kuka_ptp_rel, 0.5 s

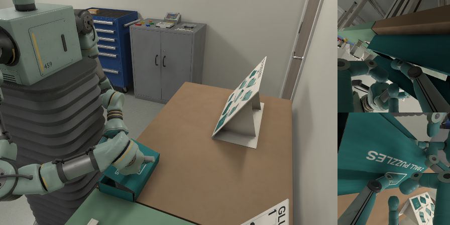R joints 42 34 -48 94 117 -102 -15, 444 -98 75, -19 58 -79, 7 81 58, 12, tips 0 3 145, 17 9 108, -17 10 109. L joints 3 12 -42 124 43 -74 -17, 368 -83 64, 43 -70 -57, 12 67 -73, 11, tips 0 3 148, 16 -10 109, -16 -10 108. Torso joints 490. Base. Camera 787 -655 688, -31 79 -53, 93 36 1

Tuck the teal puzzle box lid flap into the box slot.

R: PTP_REL {A1 -2.06, A2 1.30, A3 0.56, A4 4.52, A5 -3.39, A6 1.50, A7 0.36}
R: GRIP(13.2)
R: SET_thumb({thumb_x 0.0, thumb_y -2.5, thumb_z 0.8})
L: PTP_REL {A1 6.14, A2 2.95, A3 0.68, A4 3.97, A5 18.48, A6 -15.98, A7 12.37}
L: GRIP(10.0)
L: SET_thumb({thumb_x 0.0, thumb_y -1.2, thumb_z -0.2})
